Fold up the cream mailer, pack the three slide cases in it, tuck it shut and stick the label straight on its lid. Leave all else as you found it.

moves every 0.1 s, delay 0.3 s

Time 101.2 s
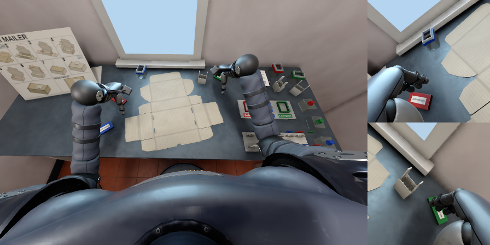C564 R548624366500600500489500599096t515488623i521606624m504606625r487607622l472604602e584615281 L433620336500600500511500401096t515512623i521394624m504394625r487393622l472396602e415620251

hold
B496500500
B484500501
B469500502
B455500503
B446500503
B442500504
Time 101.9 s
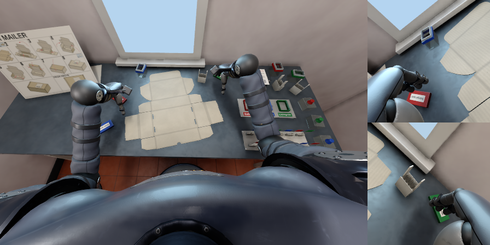C564 R548625366500600499489501599096t515488623i521606624m504606625r487607622l472604602e584615279 L433621335500600499511499401096t515512623i521394624m504394625r487393622l472396602e415620250

B443500504
B449500504
B459500503
B473500502
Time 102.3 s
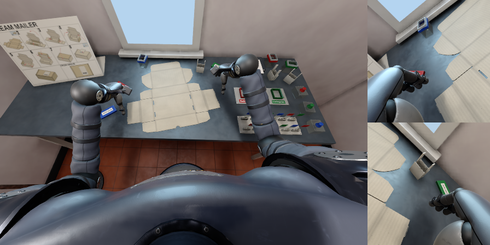C564 R548624367500600500489500599096t515488623i521606624m504606625r487607622l472604602e583615284 L433620336500600500511500401096t515512623i521394624m504394625r487393622l472396602e415620255

hold
hold
hold
hold
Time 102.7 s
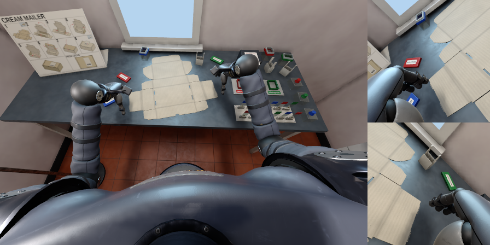C564 R548624367500600501489499599096t515488623i521606624m504606625r487607622l472604602e584615283 L433620336500600501511500401096t515512623i521394624m504394625r487393622l472396602e415620253

hold
hold
hold
hold
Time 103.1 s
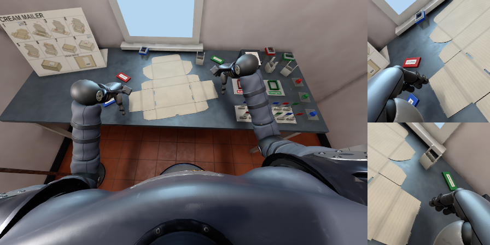C564 R548624367500600500489500599096t515488623i521606624m504606625r487607622l472604602e584615281 L433620336500600500511500401096t515512623i521394624m504394625r487393622l472396602e415620252

hold
hold
hold
Li499500500m500507500r500502500
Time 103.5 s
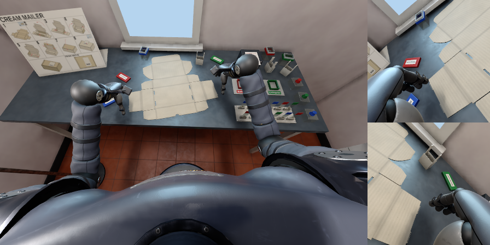C564 R548624366500600500489500599096t515488623i521606624m504606625r487607622l472604602e584615281 L433620336500600500511500401096t515512623i521394624m504394625r487393622l472396602e415620251

Li497500500m500533494r500520501l501508504
Li495500500m501555473r501552487l503537506
Li495500500m502551457r502562458l507561486
Lm502528460r502542447l506554460
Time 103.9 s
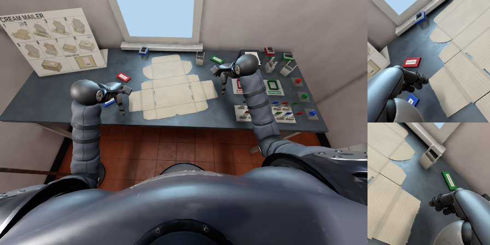C564 R548624366500600500489500599096t515488623i521606624m504606625r487607622l472604602e584615281 L433620336500600500511500401096t515512623i521394624m504398625r487395622l472396602e415620251

Lm501509478r502515460l505527455
Lm500502492r501502486l501504473
Lm500501495r500500498l500500491
Lr500500498
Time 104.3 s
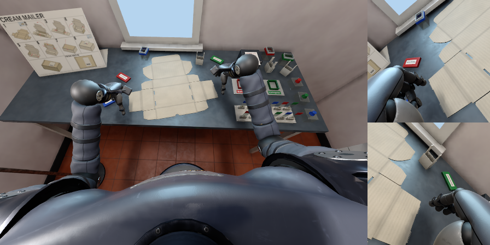C564 R548624366500600500489500599096t515488623i521606624m504606625r487607622l472604602e584615281 L433620336500600500511500401072t515512623i515395624m506456580r490460572l479462572e415620251

Lr500500498l500500498
Ri499500500m500495500r500499500 Lr500500498
Ri497500500m500471496r500482501l500495503 Lr500500498l500500498
Ri495500500m501446477r501452490l503467506 Ll500500498
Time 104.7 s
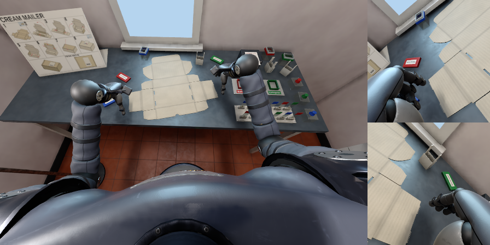C564 R548624366500600500489500599096t515488623i521606624m504606625r487607622l472604602e584615281 L433620336500600500511500401072t515512623i515395624m506457575r490460568l479462563e415620251

Ri495500500m502447460r502437461l507440489
Rm502468455r502456449l507442460
Rr501482459l502470454
Rr501498483l500495470
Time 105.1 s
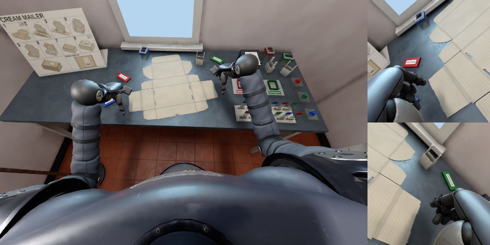C564 R548624366500600500489500599081t515488623i517605624m505563613r488572618l474583609e584615281 L433620336500600500511500401072t515512623i515395624m506457575r490460566l478461560e415620251

Rl501502489
Rm500500499r500500496l501500496
R499500500500499500500r500500496 L502500499t500497501i500508502
R489502503500494500500r500500498 L519505497504503500500t500489502i500517500
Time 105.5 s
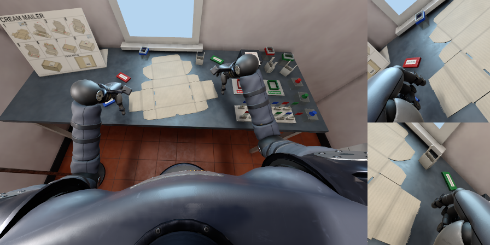C564 R548624366500600500489500599072t515488623i515605624m506544575r490540570l478539563e584615281 L433620336500600500511500401072t515512623i515395624m506457575r490460566l478461560e415620251

R477503506500487500500r500500499 L539510493509506500500t500489501i500516497
R471504507500483500500 L550513491512508500500t500488500i500512492
R471504507500483500500 L552513491512508500500t500491497i501512484
R470505507500483500500 L552513491512508499500t500490491i501510486
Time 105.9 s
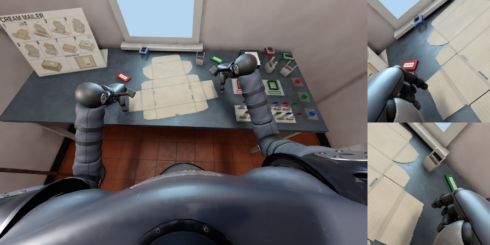C564 R545625367500600500482500598072t515488623i515605624m506544575r490540567l479539560e584615281 L439622335500600504508504400058t515506625i515408625m506457575r490460566l478461560e416621250

R470505507500482501500 L551514491512508499500t500488483i500503492
R470504507500483501500 L550515490512508500500t500490485i500501497
R470504507501483500500 L549516489511508500500t500495496i500502499m500500499
R470504507501483500500 L544522484509507499500t500495503i502509497m500500497r500499498l501499498e507499474
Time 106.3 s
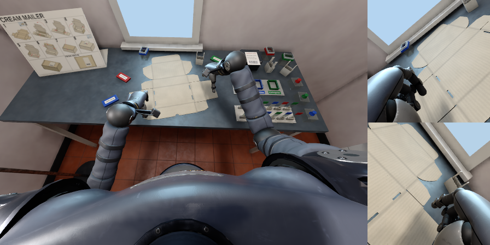C564 R532627370501600500458501591072t515488623i515605624m506544575r490540567l479539560e580613287 L461627332502598521497521402037t516491619i516423609m506457575r490460566l478461560e425625238

R470504507500483501500 L536530478507505499500t500499499i500501500m501500500r500499500l501500500e497497474
R470505507500483501500 L526536473t500495496i500503499m500500499r500500499l500500499e497495468
R470505507500483500500 L517537471t500503496i499496501m500500501r500500501l500500501e503494465
R471505507500483500500 L509525480500501500500t500502500i500500501e504495475
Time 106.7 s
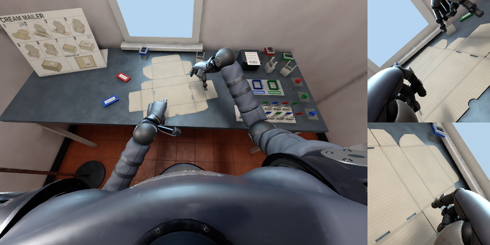C564 R518629374500600500434500575072t515488623i515605624m506544575r490540567l479539560e574610295 L482637325505593536486536408025t516482611i517428606m506457573r490460565l479461559e430626224

R471506508500483500500 L503510492t500502499i499497501e501498490
R470513508500483501500e486487517 Le499500499
R472521507500484501500e488487515 Li500498500
R482533505501489500500
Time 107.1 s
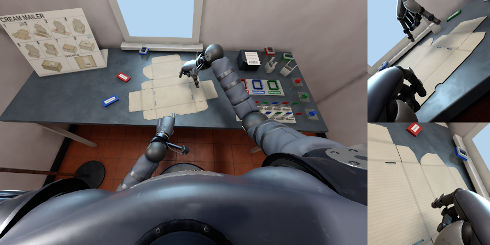C564 R505631377500600500417501556072t515488623i515605624m506544575r490540567l479539560e566606303 L487648317506593537485537408027t516483608i516425607m506457574r490460566l479461560e431624214

R492541502501495500500
R498531499
hold
R500501500
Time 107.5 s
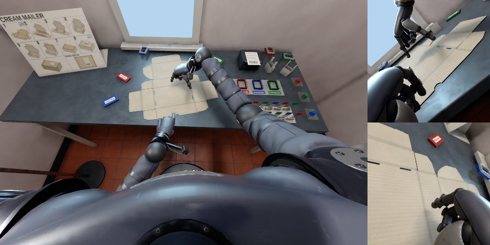C564 R497645379500600500409500541072t515488623i515605624m506544575r490540567l479539560e561603306 L487648317506593537485537408028t516483607i516424607m506457574r490460566l479461560e431624214

R500499500500500500500
hold
hold
hold
R500500500
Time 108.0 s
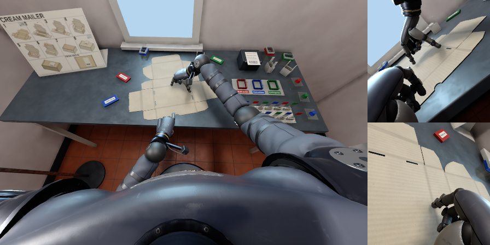C564 R497647379500600500409500541072t515488623i515605624m506544575r490540567l479539560e561604305 L487648317506593537485537408028t516483607i516424607m506457574r490460566l479461560e431624214

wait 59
R498505500
R495510499
R494512498
R494511498
R497511499
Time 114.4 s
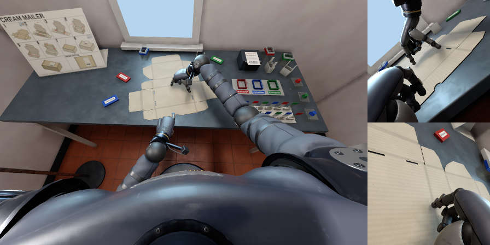C564 R496649379500600500409500541072t515488623i515605624m506544575r490540567l479539560e560604305 L487648317506593537485537408028t516483607i516424607m506457574r490460566l479461560e431624214

R499512499
R500513499t501504502i501502500 L500501501
R500514499i502502500
R500515499t502506502
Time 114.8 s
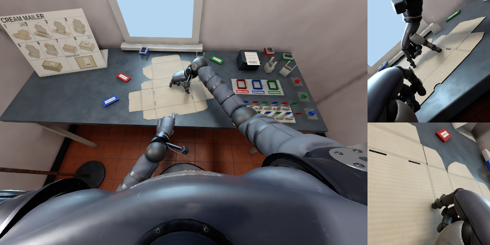C564 R494651380499600501409499541074t514485622i514604624m506544575r490540567l479539560e558604306 L487648318506593537485537408028t516483607i516424607m506457574r490460566l479461560e431624215

R501515498i502503499
R502516492t502507503
R503516485t502508503i502503499
R504515479t505508503i503502500
R506516477
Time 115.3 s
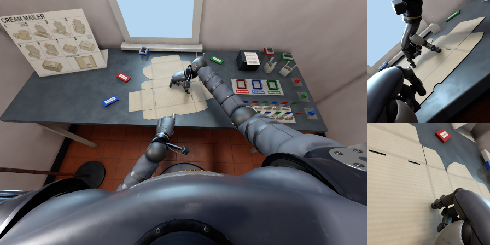C564 R494651380499600502409498541075t514485622i514605624m506544575r490540567l479539560e559605305 L487648317506593537485537408028t516483607i516424607m506457574r490460566l479461560e431624215

R507516476t513506503i503497501
R507516477t514506503i503495502
R506516477t516505503
R506517477t517506503i502493503
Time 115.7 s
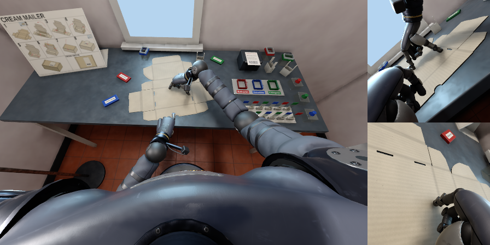C564 R495651374501600502409500541074t507488622i515610622m506544575r490540567l479539560e562608301 L487648317506593537485537408028t516483607i516424607m506457574r490460566l479461560e432624214

R507517476t517506503i501492503
R507517477t517506502i500490503
R505517483t518507502i500488503
Ri500487504
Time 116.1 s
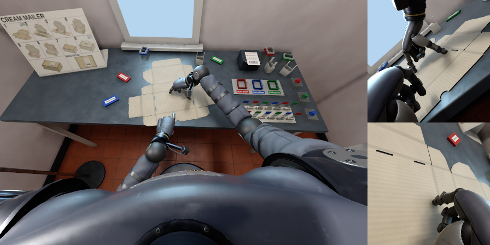C564 R496651366501600502408500540075t510488622i517610622m506544575r490540567l479539560e567612295 L487648317506593537485537408028t516483607i516424607m506457574r490460566l479461560e431624214

Ri500486504
Rt514509503i499484505
Rt514510502i499483504
hold
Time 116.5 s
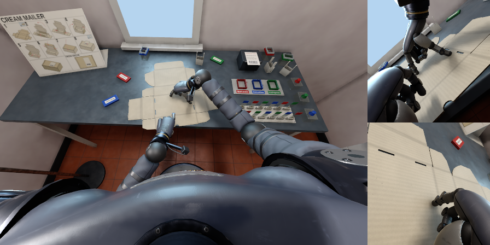C564 R497651362500600502408499540075t516486622i517608622m506544575r490540567l479539560e569613293 L487648317506593537485537408028t516483607i516424607m506457574r490460566l479461560e431624215

Rt514511502i499484504
Rt514512503
R504517495t511513503
Rt509514504
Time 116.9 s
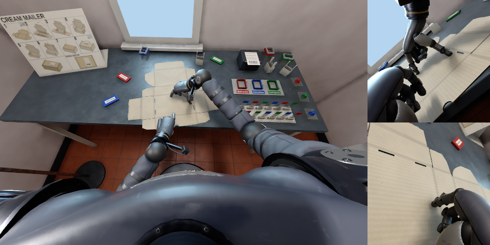C564 R497651362500600502408499539076t517485622i516607623m506544575r490540567l479539560e569613293 L487648317506593537485537408028t516483607i516424607m506457574r490460566l479461560e431624214

Rt508514504
Rt507514504
R504517494t507515504i499485504
R505517490
R505517487t507515503
R504517488t507514503
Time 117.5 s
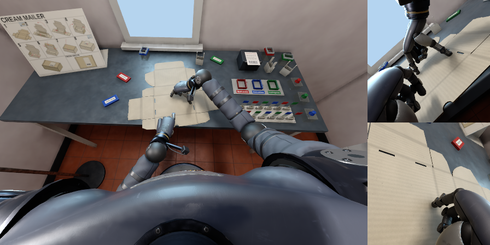C564 R497651362500600502408499540074t516486622i515606623m506544575r490540567l479539560e569613293 L487648317506593537485537408028t516483607i516424607m506457574r490460566l479461560e431624215

Rt508512503i502488503
Rt509510503i503488503
Ri504488503
Rt511509503
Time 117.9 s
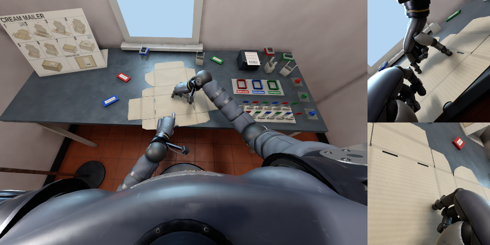C564 R498651359501600502408500540068t510491623i512603624m506544575r490540567l479539560e570614291 L487648317506593537485537408028t516483607i516424607m506457574r490460566l479461560e431624214

Rt511508503i505489503
Ri505489503
hold
R503517493t511507502i506489503
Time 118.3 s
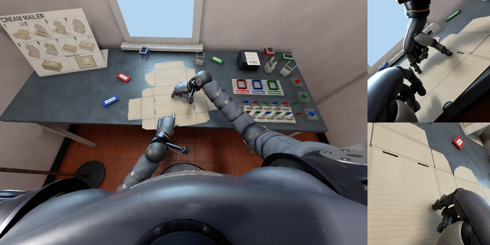C564 R498651359500600502409500541067t509491623i513603624m506544575r490540567l479539560e570614291 L487648317506593537485537408028t516483607i516424607m506457574r490460566l479461560e431624214

Rt511506502
hold
Rt511505502
R502517493t512505502
Rt512504502
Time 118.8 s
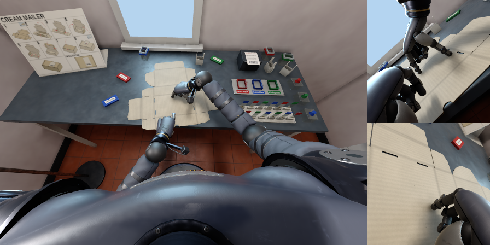C564 R498650359500600502409499541067t510491623i515602625m506544575r490540567l479539560e570614291 L487648317506593537485537408028t516483607i516424607m506457574r490460566l479461560e431624214

hold
Rt512503501
hold
R503516489t512503501
R504516484t512503501
R504516485
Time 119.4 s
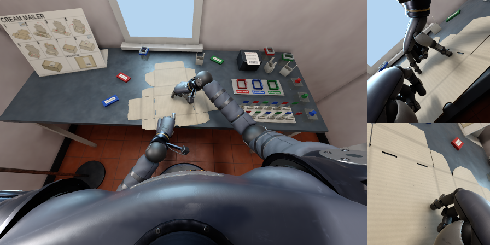C564 R498650359500600502409499541067t511490623i516601625m506544575r490540567l479539560e570614291 L487648317506593537485537408028t516483607i516424607m506457574r490460566l479461560e431624214

Rt508503501
R503517494i502490502
Ri501490502
Rt506503500i501491502
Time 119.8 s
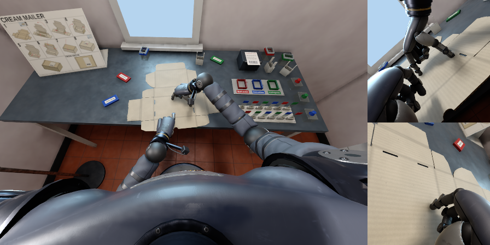C564 R498650356499600502409499541068t516489623i517601625m506544575r490540567l479539560e572615289 L487648317506593537485537408028t516483607i516424607m506457574r490460566l479461560e431624214

hold
Rt505505501
Rt506504501i500491502
hold
Rt504503500
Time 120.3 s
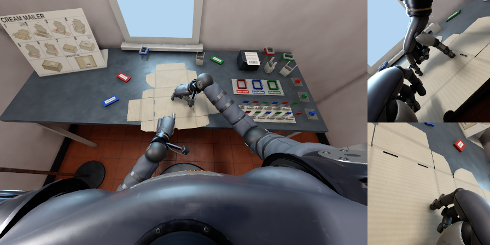C564 R498650356499600502409498541069t516488623i517601625m506544575r490540567l479539560e572615289 L487648317506593537485537408028t516483607i516424607m506457574r490460566l479461560e431624214

Rt504503500
hold
Rt504503500
hold
Rt505503501
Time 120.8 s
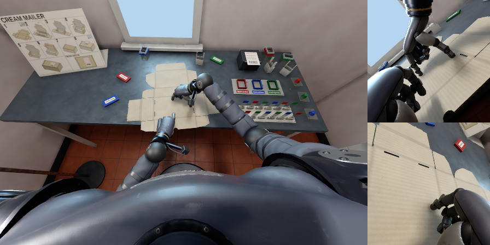C564 R498650356499600502409499541069t515489622i516601625m506544575r490540567l479539560e572615289 L487648317506593537485537408028t516483607i516424607m506457574r490460566l479461560e431624215

Rt504503501
R503516497 L499503502
L496508501500502500500
L492512501500504500500
L490514501500504500500
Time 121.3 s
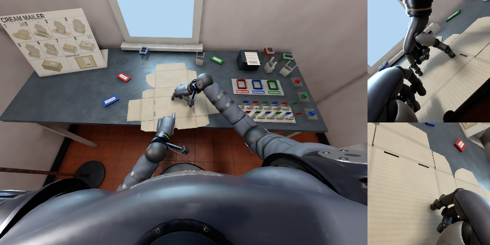C564 R498650356499600501409499541069t515489622i516601625m506544575r490540567l479539560e572615289 L487648317506593537485537408028t516483607i516424607m506457574r490460566l479461560e431624215

L491514501500504499500
L492515500499504499500
R503515496 L493513501500504500500
L495508506
